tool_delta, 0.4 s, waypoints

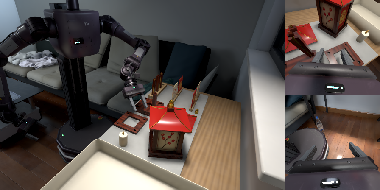R -639 816 858, 82 57 0, 0 0 -100, 110. L 15 492 729, 41 62 -67, -86 1 -52, 56. Base. Camera 1338, 3 50 87, 100 -5 0

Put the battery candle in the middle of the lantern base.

R500500500500500500500 L551640567479500515500 B500500500
